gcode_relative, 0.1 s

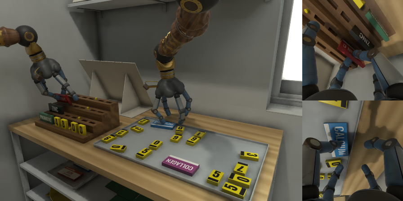R 832 -190 43, 11 -13 -99, 64 -74 17, 89, tips 0 -55 178, 55 0 179, 0 54 178, -55 0 179. L 737 331 131, 35 -12 -93, -90 25 -37, 8, tips 0 14 178, 116 0 177, 0 -13 178, -116 0 177. Base. Camera -33 -386 377, 91 32 -28, 32 -95 -2

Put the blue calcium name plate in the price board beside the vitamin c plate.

T1 G91 G1 X-0.4 Y-0.3 Z0.1 A0.0 B0.0 C0.0 S89.5
T2 G91 G1 X-0.9 Y-0.8 Z-0.3 A0.0 B0.0 C0.0 S0.0
